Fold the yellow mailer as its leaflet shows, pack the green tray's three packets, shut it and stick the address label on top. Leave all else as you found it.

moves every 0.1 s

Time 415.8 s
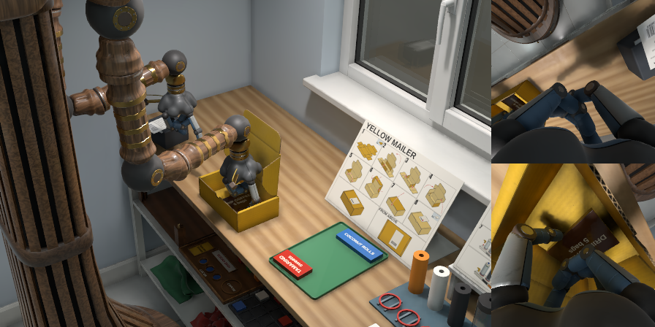C533 R495836712506600504445500583080t500460677i474496612m500559682r525511614e431748626 L440809769500600500425500566066t500476643i475502599m501391679r526488609e355748709

Rm500506500
Rt500492500
Rt500497500m500506499
Rt500501500m500504500
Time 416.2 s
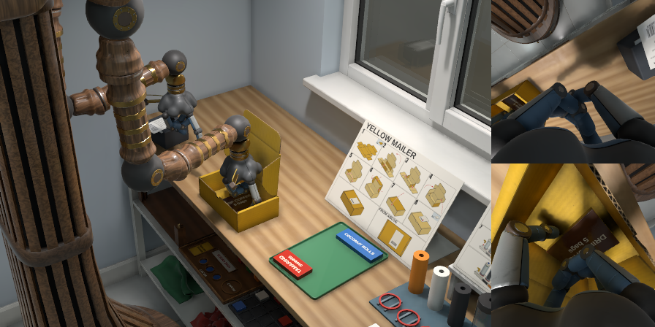C533 R495836712506600504445500583094t500451677i474496612m500565681r525511614e431748626 L440809769500600500425500566066t500476642i475502600m501391679r526488609e355748709

Rt500503500m500501500
Rm500498500
Rt500501501m500494500
Rm500493500
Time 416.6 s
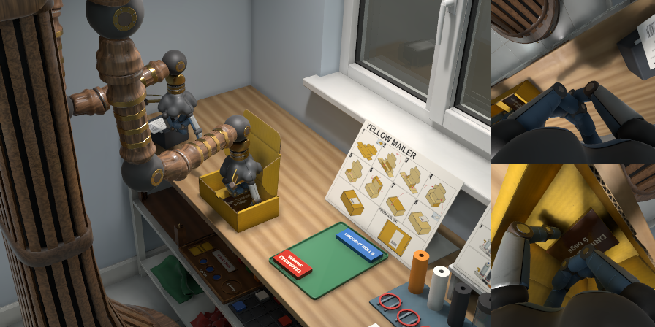C533 R495836712506600504445500583089t500454678i474496612m500563681r525511614e431748626 L440809769500600500425500566066t500476642i475502600m501391679r526489609e355748709

Rm500495500
hold
Rm500500499
R499498500m500502499
R499488500m500503500
